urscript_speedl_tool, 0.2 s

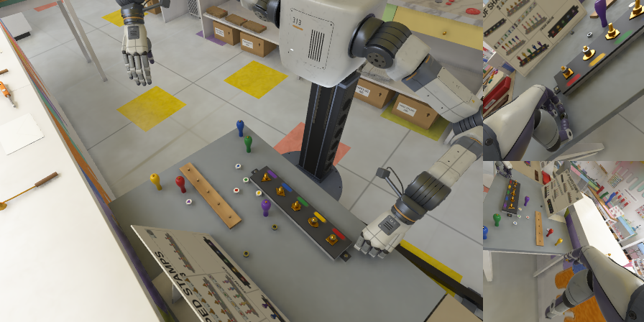R -327 525 826, 0 100 0, 7 0 -100, 96, tips 15 -12 123, 21 106 124, 4 106 125, -13 107 122, -28 104 102. L 308 781 330, 0 100 0, 84 0 55, 5, tips 18 -31 107, 18 -58 108, 6 -44 74, -10 -40 66, -22 -39 60. Base. Camera 1638, -4 77 63, 100 5 0

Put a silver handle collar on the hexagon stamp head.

speedl(in_tool([0.000, 0.000, 0.000, 0.00, 0.00, 0.00]), a=5) # right
rq_move(0) # right
set_thumb([0.000, 0.000, 0.000]) # right
set_index([0.000, 0.000, 0.000]) # right
set_middle([0.000, 0.000, 0.000]) # right
set_ring([0.000, 0.000, 0.000]) # right
set_little([0.000, 0.000, 0.000]) # right
speedl(in_tool([0.000, 0.000, -0.016, 0.00, 0.00, 0.00]), a=5) # left
rq_move(255) # left
set_thumb([-0.001, -0.006, -0.006]) # left
set_index([0.001, 0.008, -0.004]) # left
set_middle([0.000, 0.001, -0.011]) # left
set_ring([0.000, 0.001, -0.011]) # left
set_little([0.002, -0.003, -0.005]) # left
set_base([0.000, 0.000, 0.00])
